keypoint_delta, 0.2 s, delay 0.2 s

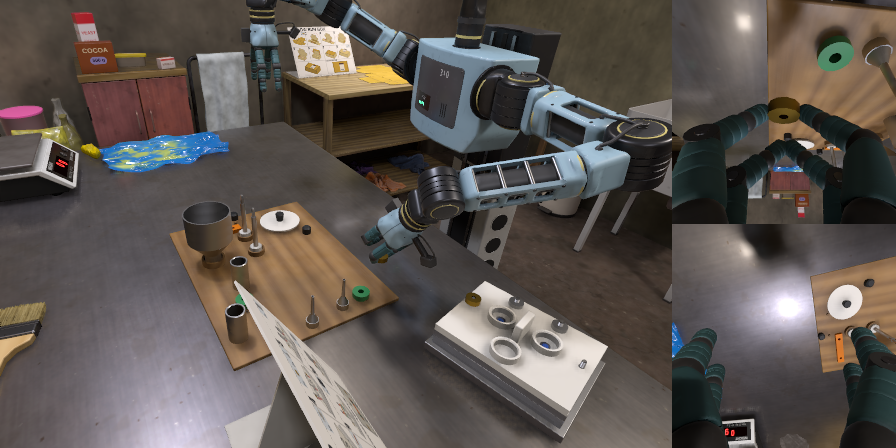R -173 244 1085, 0 100 0, 34 0 -94, 112, tips 19 -66 131, 19 66 131, -19 66 131, -19 -66 131. L 103 476 676, -34 82 46, -80 0 -59, 21, tips 19 18 130, 19 -19 131, -19 -3 130, -19 7 130. Base. Camera 578, 2 53 85, 100 -4 0

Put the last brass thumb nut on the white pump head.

R500500500500500500500500500 L592484432504500498476500484t500485494i500524489m500520488r500480489
